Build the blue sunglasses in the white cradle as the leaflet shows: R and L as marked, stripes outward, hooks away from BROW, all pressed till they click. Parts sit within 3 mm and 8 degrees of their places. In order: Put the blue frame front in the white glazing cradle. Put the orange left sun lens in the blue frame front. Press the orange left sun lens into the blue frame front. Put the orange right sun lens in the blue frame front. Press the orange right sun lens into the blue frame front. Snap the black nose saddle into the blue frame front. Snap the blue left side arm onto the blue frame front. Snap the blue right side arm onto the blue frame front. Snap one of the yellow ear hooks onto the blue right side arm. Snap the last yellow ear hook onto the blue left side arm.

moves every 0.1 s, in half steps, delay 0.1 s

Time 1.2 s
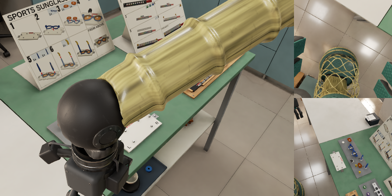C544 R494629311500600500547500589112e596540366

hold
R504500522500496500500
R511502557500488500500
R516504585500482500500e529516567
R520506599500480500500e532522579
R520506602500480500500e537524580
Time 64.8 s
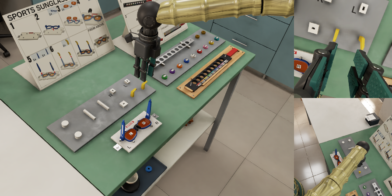C544 R519675460501600499565500576030e632584435

R492550552
R496542529
R498524509503498503500
R500510500
hold
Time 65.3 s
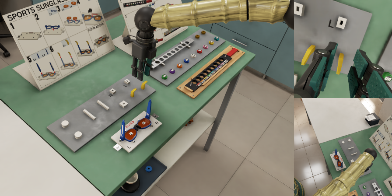C544 R517687473500600500564500576030e627591438

hold
hold
R498518499500502500500
R500538500500504500500e493518508
R500546500
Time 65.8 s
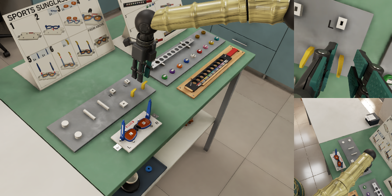C544 R517690473500600500565500576030e626592439

R503542500500502500500
R501528498
R500514497
hold
R500502500
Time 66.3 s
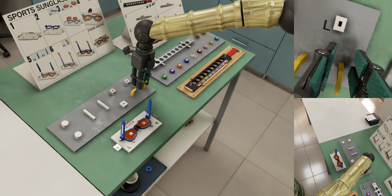C544 R518698473500600500566500575030e625595440

hold
hold
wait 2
R500498497500500500470
hold
hold
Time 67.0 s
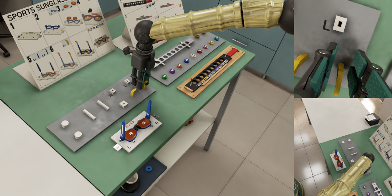C544 R518698473500600500566500575020e625595440

hold
hold
hold
R500484500
R500456500
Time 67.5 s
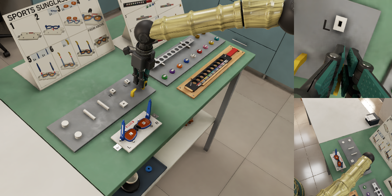C544 R518698473500600500566500575007e625595440

R500436484e515476492
R501432459e520470489
R504440437e522464484
R505446425e520462483
R504452419e517462480
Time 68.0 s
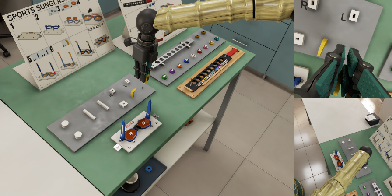C544 R518682463499600501566500575007e629588437

R504454419498498499500e514464481
R506454417e514466481
R504452416e513466479
R503466426e509472481
R503488442e502482489
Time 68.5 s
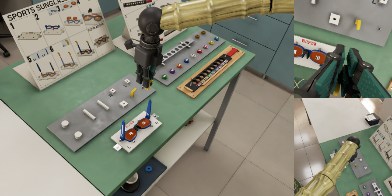C544 R519669441500600501566500576007e634578432

R502506464e498494496
R500512484
hold
R498502499
hold
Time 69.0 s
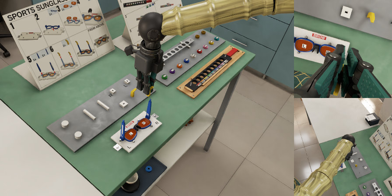C544 R520671435500600500566500576007e634575430

hold
hold
R511502491500498500500
R517506483
R513506488
R504506495
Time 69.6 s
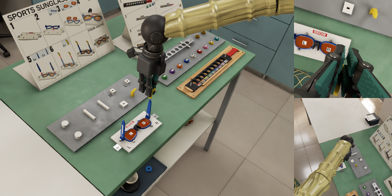C544 R522672433500600500565500576007e636575430

R500508500
R500510500
R501512498
R500514497
R498512499
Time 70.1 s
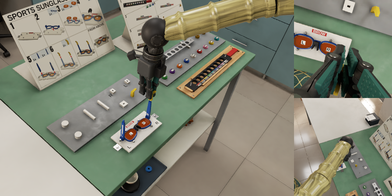C544 R522674432500600500565500576007e636576430

hold
hold
hold
R500512500
R500518500e499510507
R498520499
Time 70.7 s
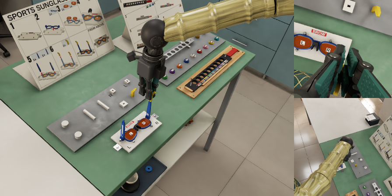C544 R522675432500600500565500576007e635576430

R500520500
hold
R500514500
R500504500
R500496500
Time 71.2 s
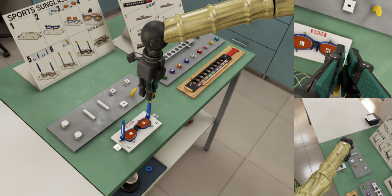C544 R522676432501600500565500576007e635577431

R498494499
hold
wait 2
R500500500
R501502498
R501502498
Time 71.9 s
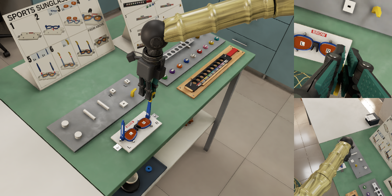C544 R522675432500600500565500576007e635576431

hold
hold
R498500499500500500523
hold
hold
hold
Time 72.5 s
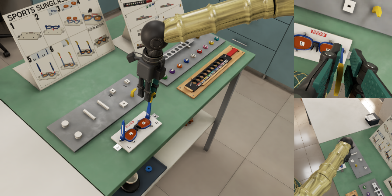C544 R522676432500600500565500576028e635576431

R500484500
R500456500e512490495
R496436507e512488492
R489430522e502488491
R476454540e486498495
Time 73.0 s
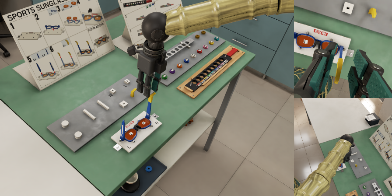C544 R522668433500600500565500576030e637574430

R466504558e465516507
R463544566e454530513
R465560565e451534516
R466564560e453538517
R466562560502498501500e453540515
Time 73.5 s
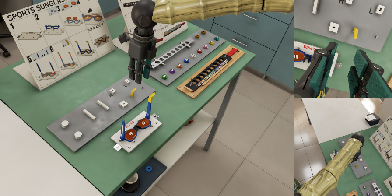C544 R514669449501600499565500576030e628579431

R471562552e460538513
R480560535e468534512
R490546518e482522508
R496526505e493512505
R498512499
